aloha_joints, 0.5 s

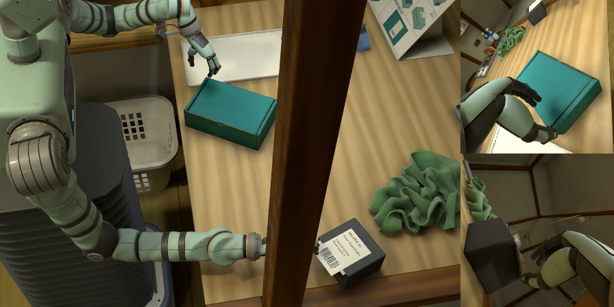R joints 12 1 17 90 -32 -1 4, 578 -362 885, 76 -46 -45, 60 23 77, 24, tips 13 21 105, 18 58 105, 3 58 105. L joints 23 42 -8 124 93 -117 40, 411 228 941, -11 9 -99, -76 64 14, 48, tips 13 -9 104, 17 -69 105, 4 -69 105. Torso joints 274. Base. Camera 309 -953 2082, 9 60 -79, 99 -17 -1
[0.403, 0.728, -0.144, 2.168, 1.628, -2.034, 0.693, 0.59, 0.013, -0.009, 0.104, 0.017, -0.069, 0.105, 0.004, -0.069, 0.105, 0.206, 0.014, 0.289, 1.577, -0.554, -0.011, 0.070, 0.30, 0.013, 0.021, 0.105, 0.018, 0.058, 0.105, 0.003, 0.058, 0.105, 0.274, 0.000, 0.000, 0.000]

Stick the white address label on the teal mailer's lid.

[0.402, 0.729, -0.143, 2.171, 1.629, -2.034, 0.694, 0.59, 0.013, -0.008, 0.104, 0.017, -0.069, 0.105, 0.004, -0.070, 0.105, 0.330, 0.029, 0.364, 1.408, -0.582, 0.059, 0.034, 0.30, 0.013, 0.021, 0.104, 0.018, 0.058, 0.105, 0.003, 0.058, 0.105, 0.274, 0.000, 0.000, 0.000]
